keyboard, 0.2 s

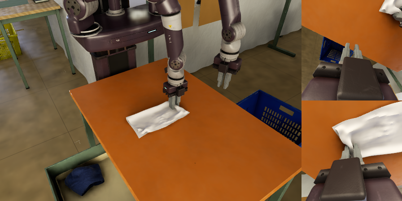R 85 668 812, -2 100 -1, -86 -2 -51, 15. L 284 559 809, 0 100 0, -80 0 60, 16. Base. Camera 1481, -2 62 79, 100 3 0

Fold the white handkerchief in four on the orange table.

R> x3
